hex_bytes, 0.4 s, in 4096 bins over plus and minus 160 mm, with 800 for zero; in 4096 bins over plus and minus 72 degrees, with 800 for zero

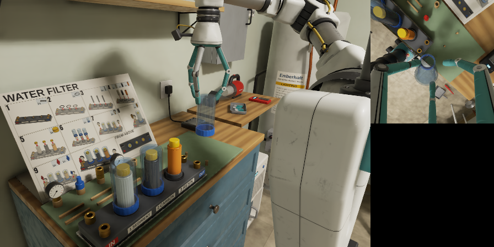R 56 188 672, -1 100 0, 41 0 91, 60, tips 0 -36 200, 30 17 199, -32 19 199. Base. Camera 433, 1 38 93, 100 -2 0

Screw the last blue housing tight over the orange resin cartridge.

9535226DA80180F5AAADD800800800800800800800800800800800800
